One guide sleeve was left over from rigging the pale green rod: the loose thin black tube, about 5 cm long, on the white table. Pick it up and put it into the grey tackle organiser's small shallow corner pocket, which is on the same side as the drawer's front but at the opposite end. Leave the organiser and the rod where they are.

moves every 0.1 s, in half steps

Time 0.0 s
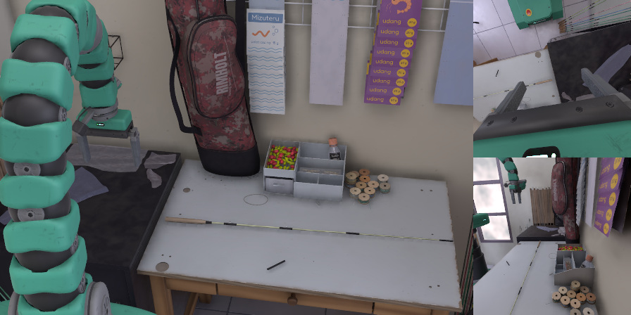C536 R422714545500600499402500518110e425606500

R500498500
R507500499500502500500
R514506498500504500500
R534518499500510500500
R558532500500516500500
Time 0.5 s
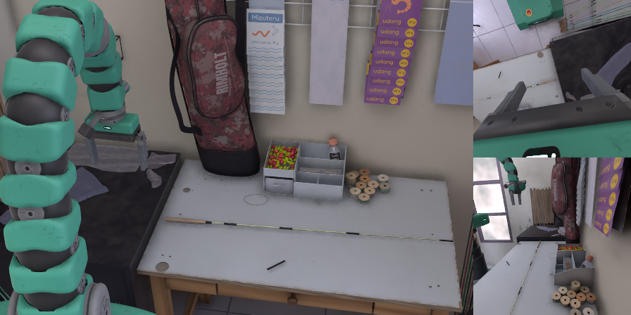C536 R428717545500600499403500524110e428608501

R581546498500518500500
R591554497501520498460
R597556498501522498460
R599556498501520498460
R600556497501520498500
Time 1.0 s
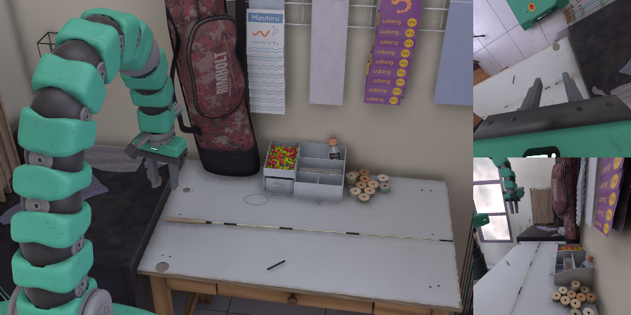C536 R453733544500600499409500542040e445617507

R597558498501520498500
R597558498501522498500
R597558498501522498500
R596560497501520498500
R597560499501520498500
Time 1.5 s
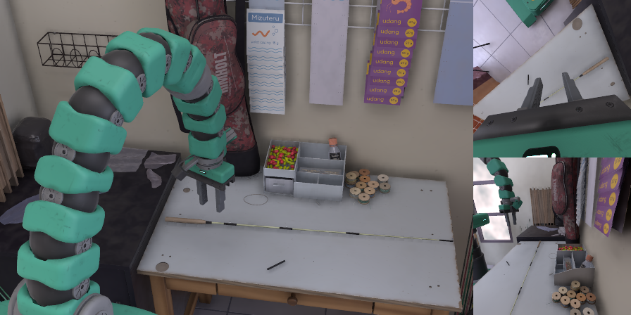C536 R480749544499600499419500559040e466631512

R597560499501520498500
R597562499501520498500
R593564498502520496500
R594566500502522496500
R589568500501522498500
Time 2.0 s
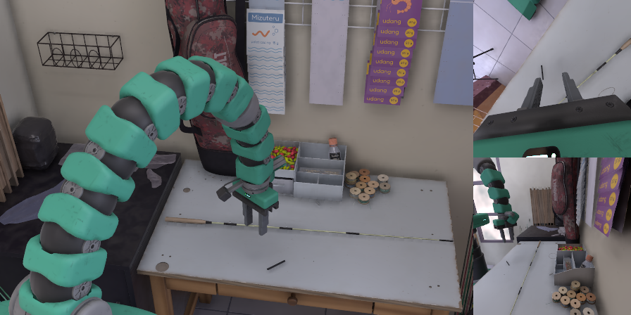C536 R505768543499600499433500574040e487648515

R587570501502520496500
R574566499502518496500
R558558500504518497500
R540542500501514498500
R522524500501508498500
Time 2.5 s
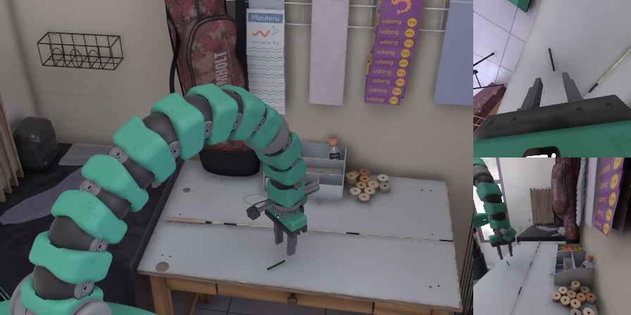C536 R521783543499600500445500584040e500665517

R509510500501504498500
R502502501
hold
hold
hold
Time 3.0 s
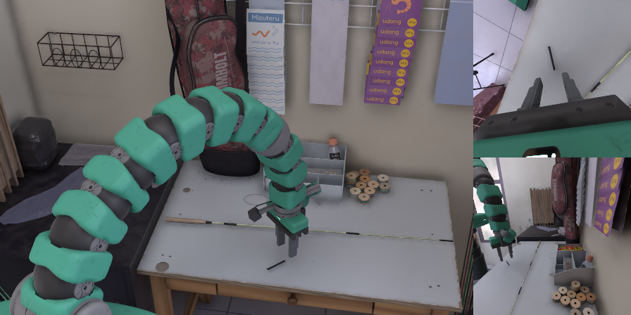C536 R522784543500600500446500584040e500667517

hold
hold
R500496500
hold
hold
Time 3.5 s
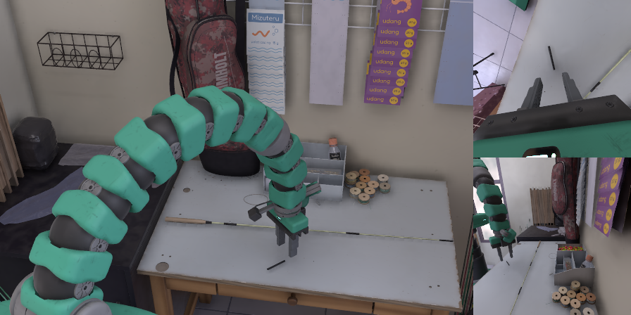C536 R522784543500600500446500584040e500667517

R498500499500500500478
R490514497
R481530497
R486540497
R492542498503502499500
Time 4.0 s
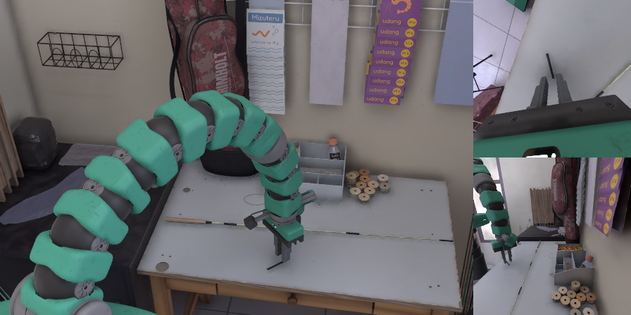C536 R519792543500600500446500584018e500672519

R496530498
R498516499500500500500
hold
hold
R501498498501500498482
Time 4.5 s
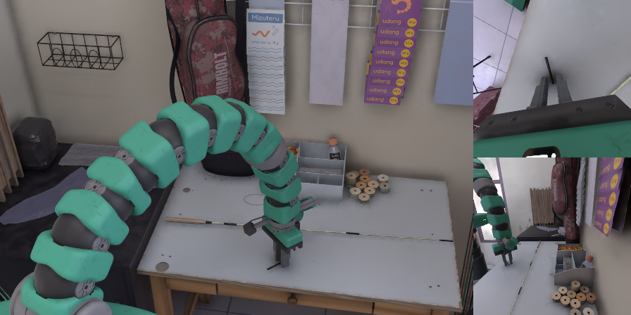C536 R519795543500600500446500584018e500676520

hold
hold
hold
hold
hold
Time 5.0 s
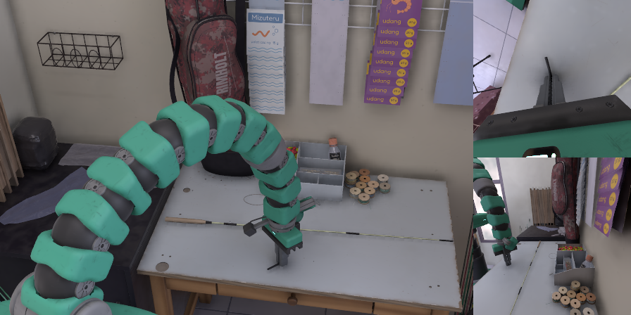C536 R519795543501600500446500584004e500676520

R500486500
R501472503502502501500
R508448515505506498500
R520428532508512493500
R533422555513518488500
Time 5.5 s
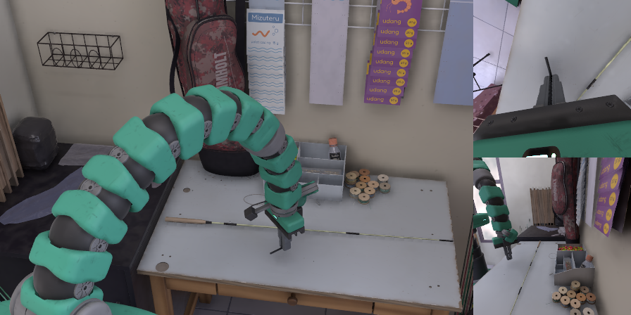C536 R522783548505600505452498588004e499667518

R545430574519524485500
R554444588521526484500
R558454594521526484500
R561468598520526483500
R563476601521526481500
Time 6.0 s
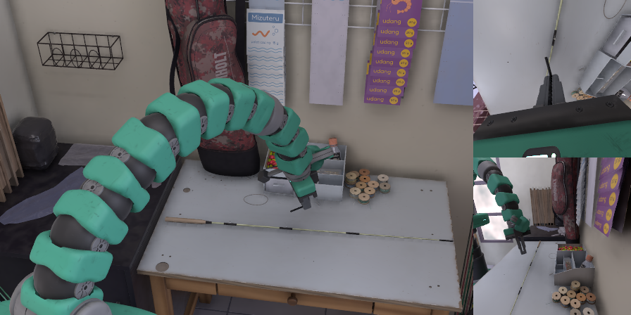C536 R538771573522596519474487596003e496664525

R562484600523526480500
R562490599523526480500
R562498599523526480500
R560504595522526482500
R553510578520526483500
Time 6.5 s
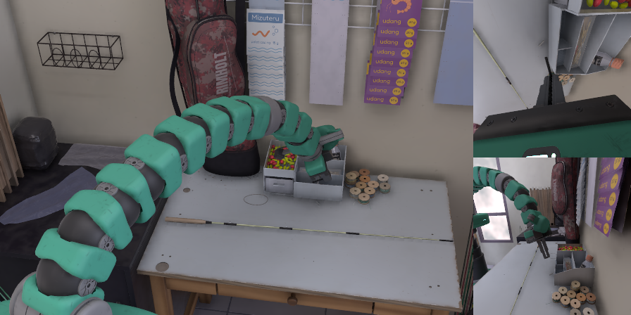C536 R555770599542586528495471596003e494681538

R543514562517522484500
R529510541513514487500
R515506519509508491500
R506502505
R503500499
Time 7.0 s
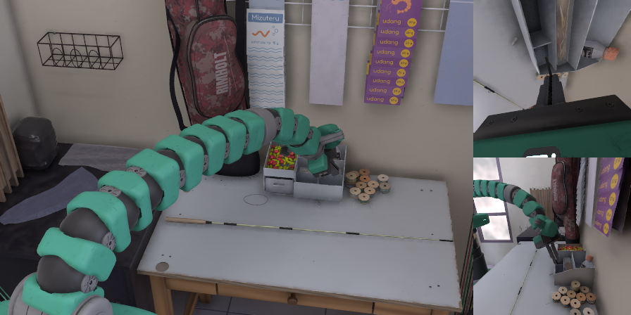C536 R560773607551580531501464593003e491696544

hold
hold
R499508502500502500500
R501520503
R502532505500502500500
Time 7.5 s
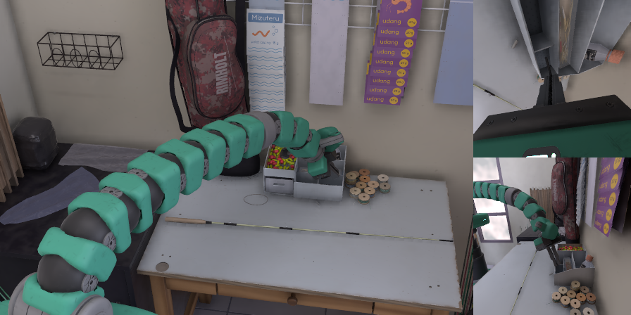C536 R560776608551580530502464593003e491699544

R501534507
R501534507
R504520506
R501514503
R499508502
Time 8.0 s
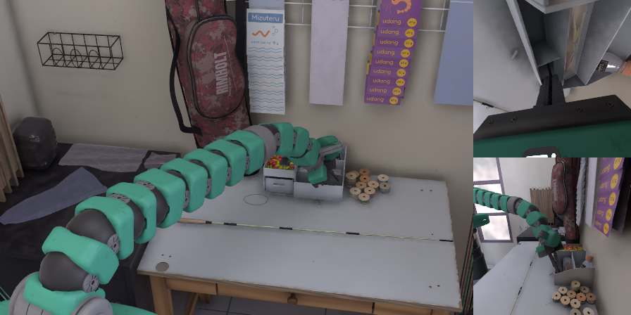C536 R561784610552580530503464593003e491711544

hold
hold
hold
hold
R500496500500500500510
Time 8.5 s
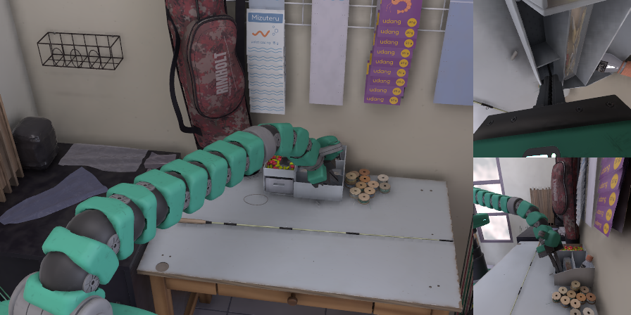C536 R561783610552580530502464593003e491712544

R500496500500500500505
hold
R499498497
hold
R499492497
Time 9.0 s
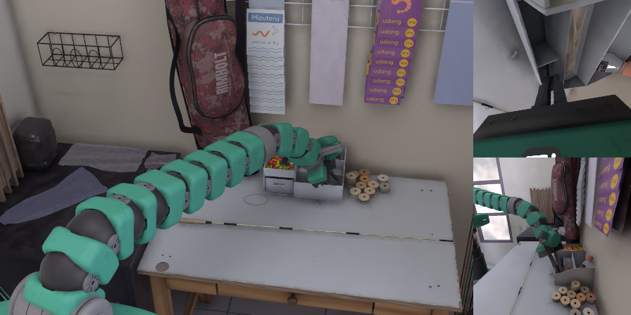C536 R561784610552580530502464593007e491712544

R498482495
R499466488
R498454481
R498438477
R492428476500500500537
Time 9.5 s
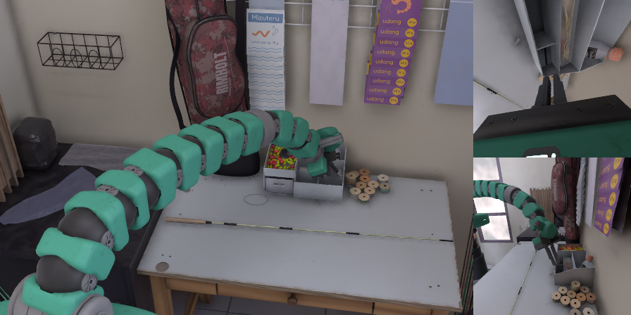C536 R560772606552580530502463593007e491696544

R496428473
R495438475
R499456479
R498476486
hold
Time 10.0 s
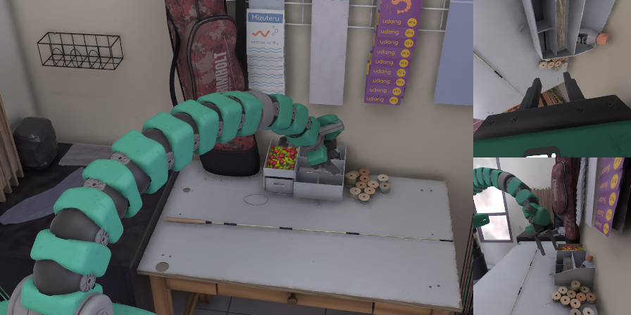C536 R559761601552580530502463593044e490680540

hold
hold
hold
hold
hold
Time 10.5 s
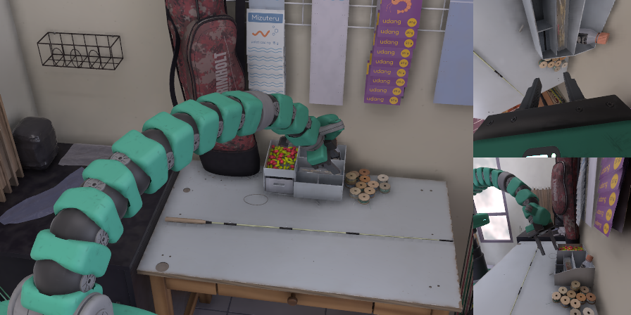C536 R559761601552580530502463593044e490680540

hold
hold
hold
hold
hold
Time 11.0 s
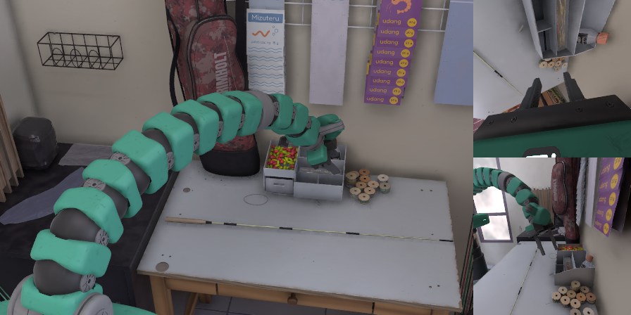C536 R559761601552580530502463593044e490680540

hold
hold
hold
hold
hold
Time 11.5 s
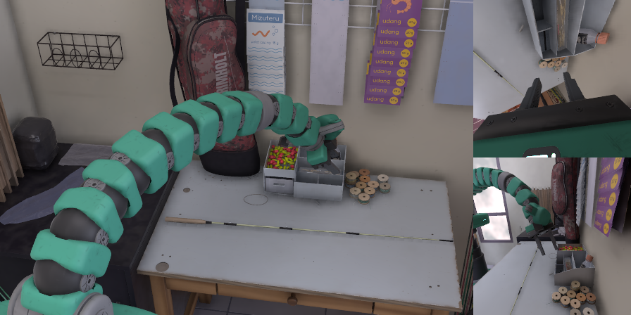C536 R559761601552580530502463593044e490680540

done
